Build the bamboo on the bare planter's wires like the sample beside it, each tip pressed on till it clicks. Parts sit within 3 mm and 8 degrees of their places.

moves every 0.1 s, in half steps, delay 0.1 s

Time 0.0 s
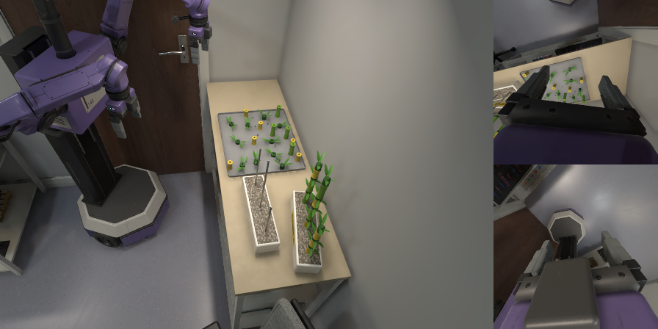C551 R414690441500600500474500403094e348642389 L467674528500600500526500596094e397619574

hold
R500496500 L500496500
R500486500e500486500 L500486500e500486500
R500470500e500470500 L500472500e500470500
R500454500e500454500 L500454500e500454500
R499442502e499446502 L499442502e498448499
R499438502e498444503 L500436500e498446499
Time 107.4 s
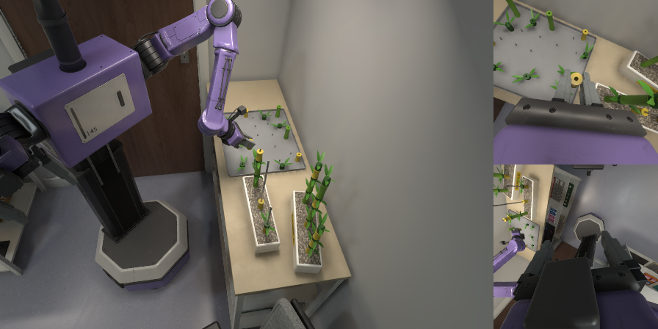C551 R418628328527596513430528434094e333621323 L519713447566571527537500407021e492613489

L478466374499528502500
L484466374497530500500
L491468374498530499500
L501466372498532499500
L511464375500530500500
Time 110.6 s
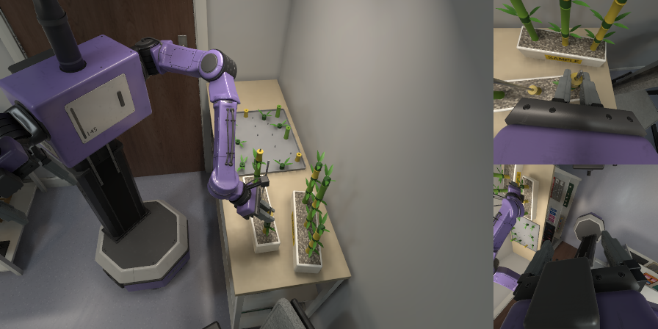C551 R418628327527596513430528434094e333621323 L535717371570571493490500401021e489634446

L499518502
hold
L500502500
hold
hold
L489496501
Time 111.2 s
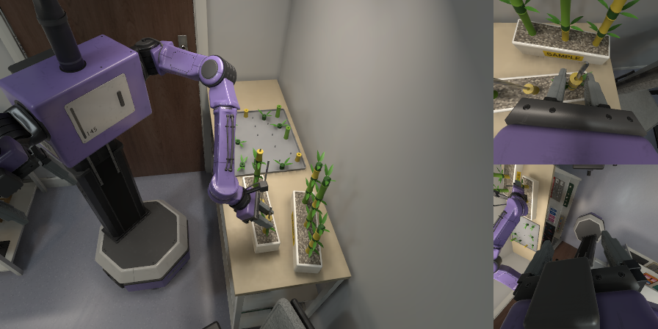C551 R418628328527596513430528434094e333621323 L535721371570571493490500401036e489637445

L473492502
L452486506
L439482506500500500504
L444484507
L459492511500502500500
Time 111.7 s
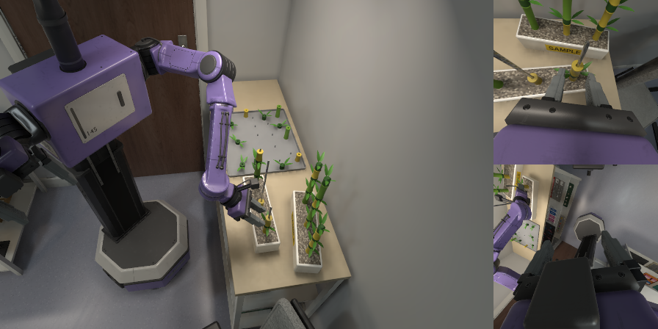C551 R418628328527596513430528434094e333621323 L527719372570571493490500401040e489633445

L469502527500506500500
L472510546500512500500e511474531
L470520575500518500500e520468553
L468528597500522500500e524468567
L467534614500526500500
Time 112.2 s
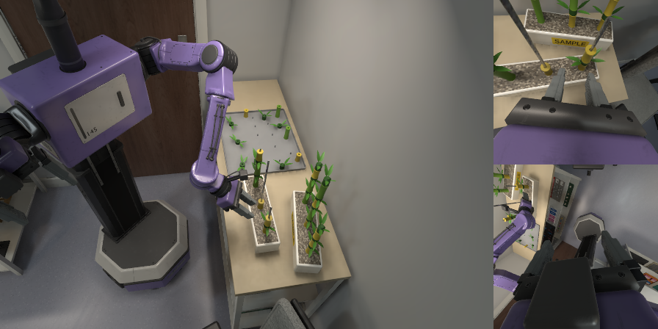C551 R418628327527595513430528434094e333621323 L520720381570571487482500402040e490628450

L471536619500526500500
L473538623500526500500
L476538623502524501500
L479536625502524501500
L483536626502522501500
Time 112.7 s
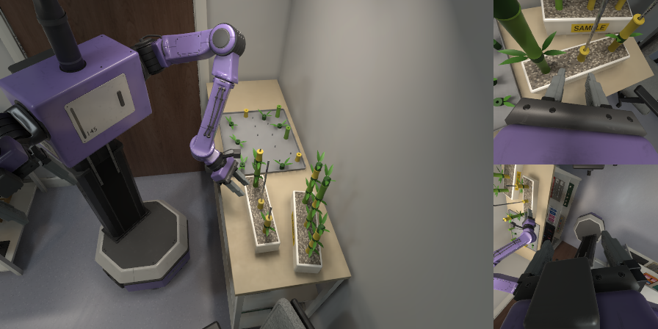C551 R418628328527595513430528434094e333621323 L514728407566570474463500407040e496624468

L490534627500522500500e510504604
L498534627500520500500e504506609
L503530629500520500500e494506619
L506528629500518500500e484506625
L508524630500516500500e473502626
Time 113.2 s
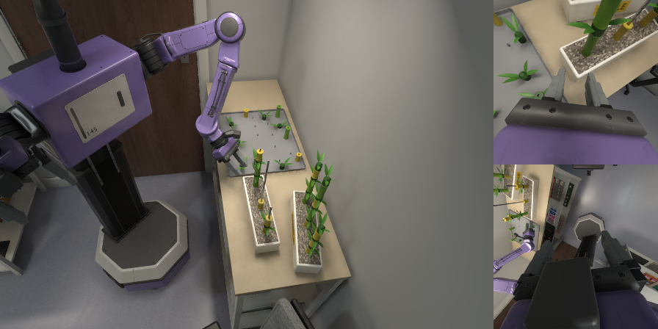C551 R418628328527595513430528434094e333621323 L513735435561571464449500414040e498624491

L507520632500512500500e463496616
L501518632500510500500e457490601
L495516633502510501500
L488514633502508501500
L482512631502506501500
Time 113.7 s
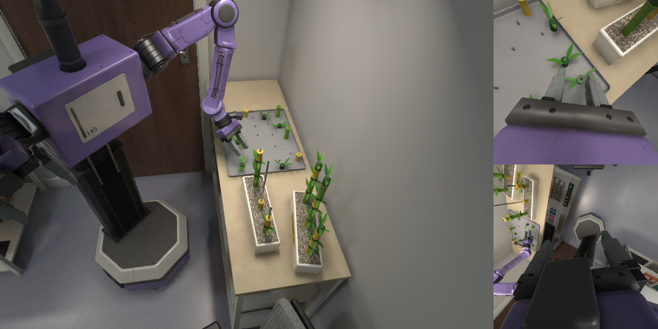C551 R418628328527595513430528434094e333621323 L514739463557571458441499420040e490623516

L478514617500506500500
L478516600501506498500
L485518572501506498500
L490518545502506501500
L496512525
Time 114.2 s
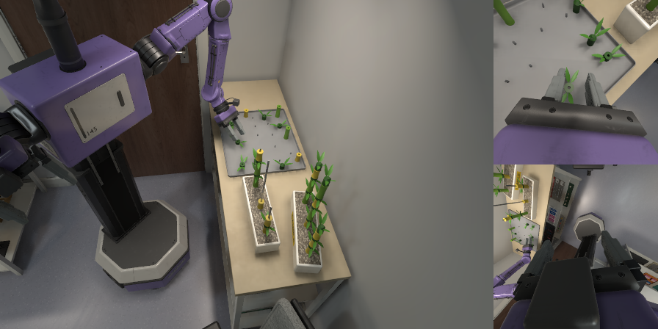C551 R418628328527595513430528434094e333621323 L510742485555570455437500422040e484621524

hold
L500502503
hold
hold
L500510500
L498520499500500497500
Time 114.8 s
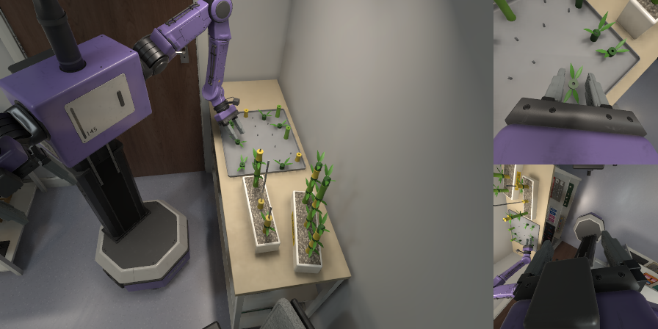C551 R418628328527596513430528434094e333621323 L510744487554571455436500423040e484622524

L498534499
L497540500
L500538500500502500500
L500532500
L500520500
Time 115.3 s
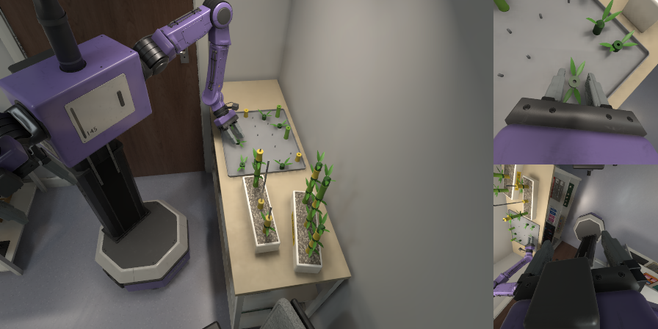C551 R418628328527596513430528434094e333621323 L510751487554570454436500423040e484630529

hold
hold
L500500500500498500477
hold
hold
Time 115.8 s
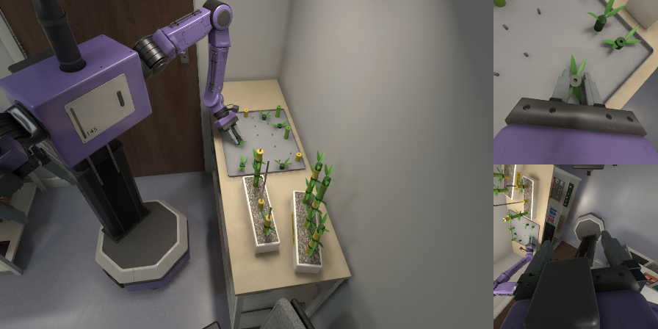C551 R418628328527596513430528434094e333621323 L510753487554570454436500423022e484632530

hold
hold
L499500502500500500494
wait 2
L500500500
hold
L500498500
L500486500
L500472500
L501460498
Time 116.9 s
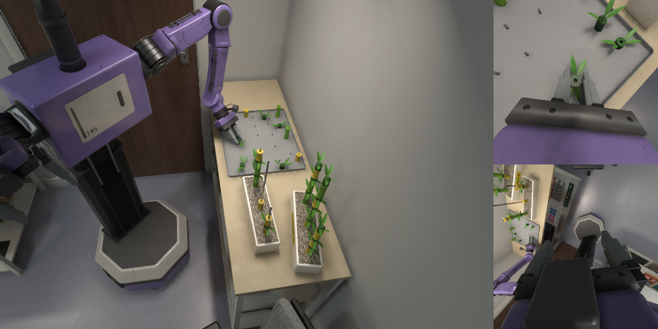C551 R418628328527596513430528434094e333621323 L509752487555570455436500423022e484632530

L501452496
L502458481500502500500
L502466461500504500500
L505474428500508500500
L508476402500512500500
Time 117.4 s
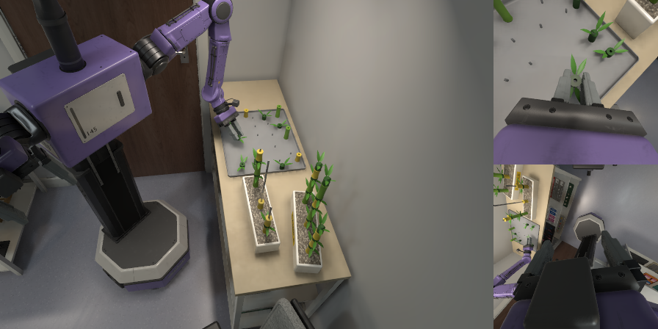C551 R418628328527596513430528434094e333621323 L510744484554571454435500424022e484622524

L506476378500514500500
L505474370500516500500
L501474364500516500500
L499474365500514500500e533500442
L496472365499512502500e534496423
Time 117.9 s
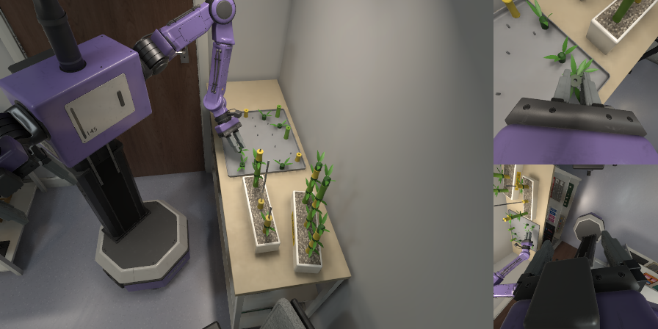C551 R418628328527596513430528434094e333621323 L511738460550571450428501430022e488622518

L493470365499510502500e532488406
L486468365e527482394
L479464364498504499500e518476382
L469460370498500499500e506470375
L463454375500494500500
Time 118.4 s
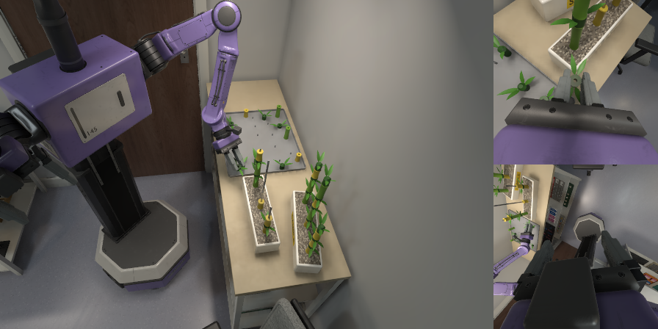C551 R418628328527596513430528434094e333621323 L509732430546571446424500435022e494619497

L455448382500486500500
L453442388500480500500
L453436395498472499500
L459430403500464500500e440452398
L477426412500458500500e437456415
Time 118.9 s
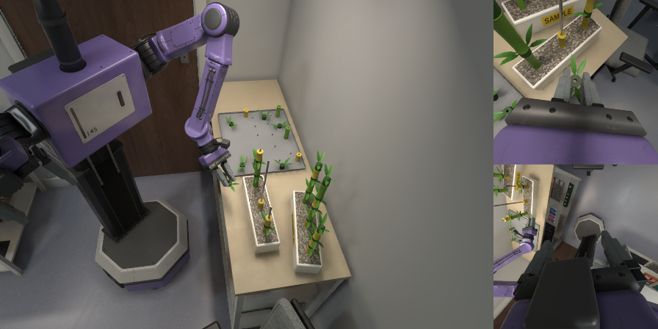C551 R418628328527596513430528434094e333621323 L500721405552570451431500427022e489610471

L499426420499454502500
L532430429499454502500
L565434436499454502500
L591442441500458500500
L607450447500464500500
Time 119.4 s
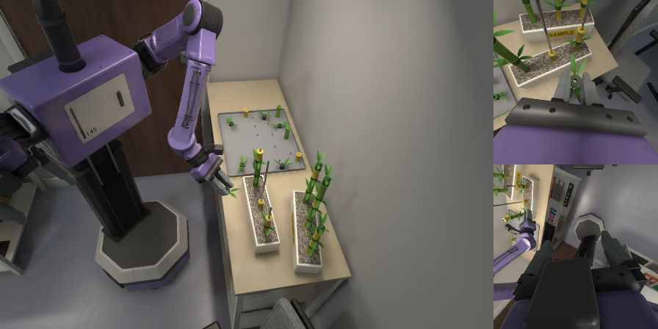C551 R417628327527595513430528434094e333621323 L502705387565570471458500409022e479604458

L615460450500468500500
L617466454500470500500
L609478458500474500500e508538461
L592488463498480499500
L566500470498486499500
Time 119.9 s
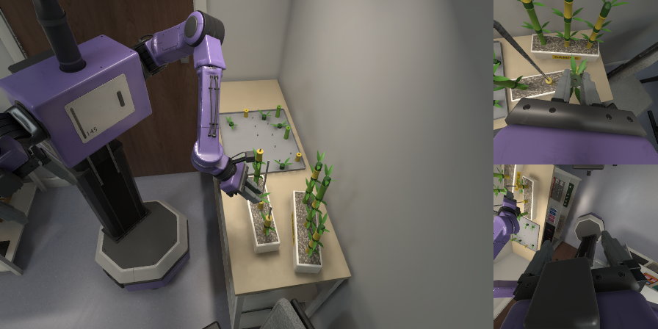C551 R418628328527596513430528434094e333621323 L525696376569571488482500402022e480610451

L543506478498490499500
hold
L508504496
hold
hold
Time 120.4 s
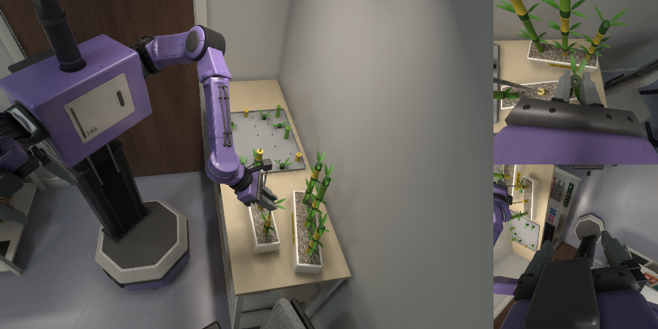C551 R418628327527596513430528434094e333621323 L535697371570571492490500401022e481615446

hold
L502508501
L502514501
L500522500
L500528500
L500546500501498498500
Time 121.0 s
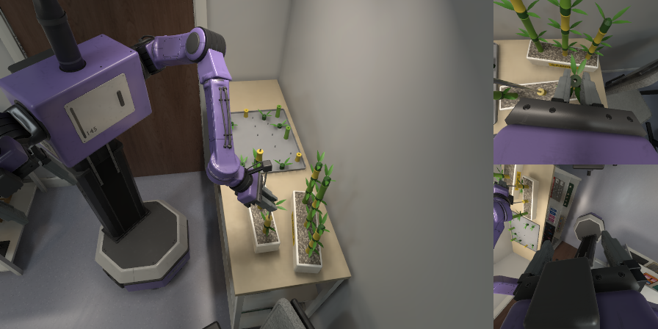C551 R418628328527596513430528434094e333621323 L535699371570571492490500401022e481616445

L500562500
L500568500
L500562500
L500546500
L500532500499502502519
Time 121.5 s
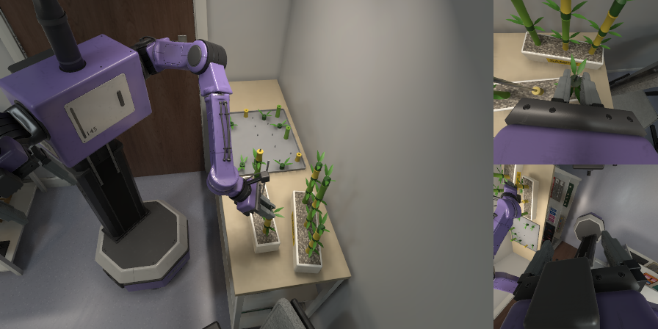C551 R418628327527596513430528434094e333621323 L535711371571570494491501400022e482623442

L499518502
L499508502500500500500
L499502502
hold
hold
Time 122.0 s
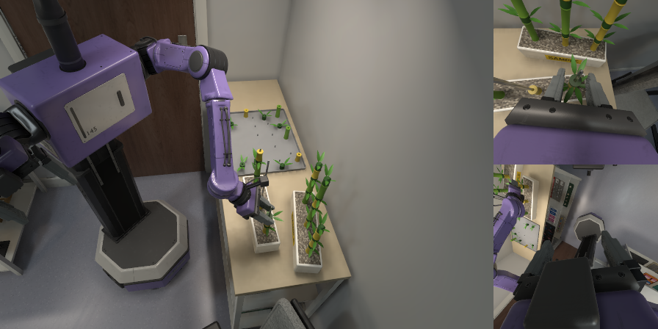C551 R418628328527596513430528434094e333621323 L535715371571570493490500400041e483626441

L489498501
L475498503
L455498508
L448496515
L458496525
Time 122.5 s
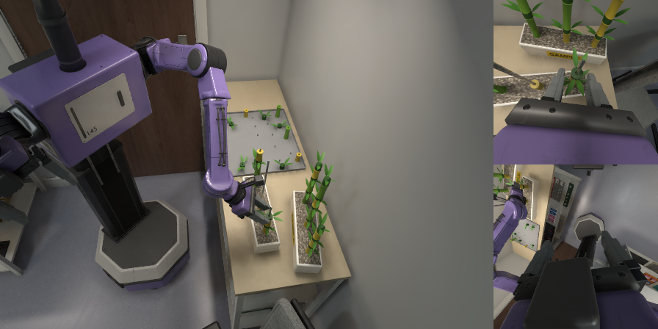C551 R418628328527596513430528434094e333621323 L530715372571570493490500400041e482624441

L476498537
L493500545
L502502547e504476524
L505500542
L503500535
